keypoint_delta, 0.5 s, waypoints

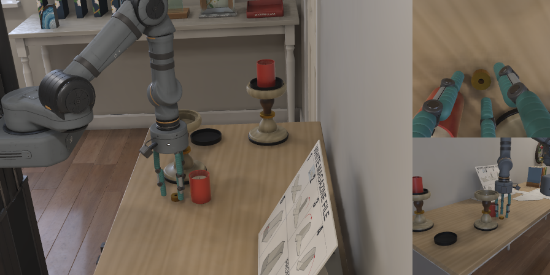R -154 901 1570, 0 100 0, -100 0 1, 50. Base. Camera 931, -3 43 90, 100 7 0

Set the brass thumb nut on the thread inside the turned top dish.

R500515500492499500509500500 B500500500
